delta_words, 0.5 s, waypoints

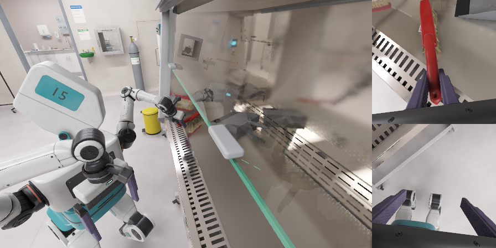R -227 482 316, 0 100 0, -53 0 -85, 128. L -48 575 992, 32 83 47, 83 -1 -55, 23. Camera 629, -2 49 87, 100 5 0

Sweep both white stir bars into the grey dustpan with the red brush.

R right 0 L left 4 up 18 away 12 tipaway 1 ccw 8 close 23
